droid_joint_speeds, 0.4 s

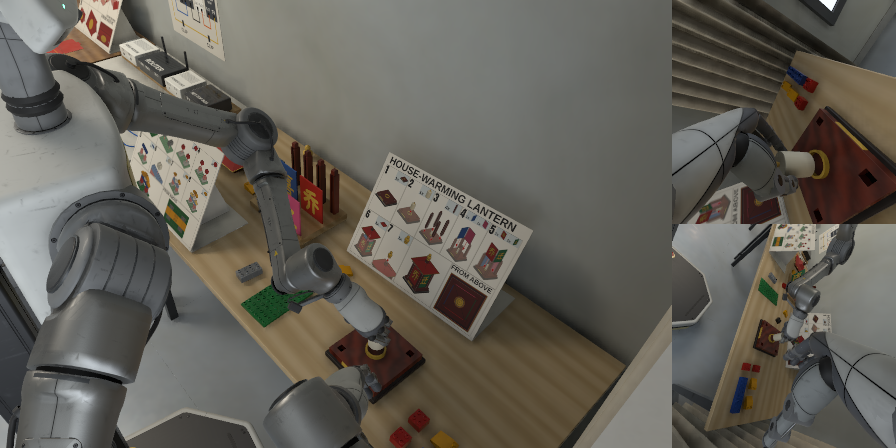R joints -46 54 43 136 -93 65 104, 289 -432 333, 42 -31 -85, 37 92 -15, 104, tips 9 -10 133, 25 112 135, 7 113 135, -11 113 131. L joints 61 14 -106 94 0 -50 46, 504 -171 103, 51 8 -86, -15 99 0, 20, tips 14 -24 134, 16 -72 135, 7 -48 68, -12 -47 60. Torso joints 863. Base. Camera 61 -699 1031, 40 63 -67, 85 -53 1

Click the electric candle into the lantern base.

[0.00, 0.00, 0.00, 0.00, 0.00, 0.00, 0.00, 0.00, 0.000, 0.000, 0.000, 0.000, 0.000, 0.000, 0.000, 0.000, 0.000, 0.000, 0.000, 0.000, -0.01, -0.04, -0.02, -0.07, 0.04, 0.02, -0.02, 0.96, 0.009, -0.061, -0.030, 0.010, 0.061, -0.033, 0.000, 0.000, 0.003, 0.000, 0.003, 0.002, 0.000, 0.000, 0.000, 0.000]
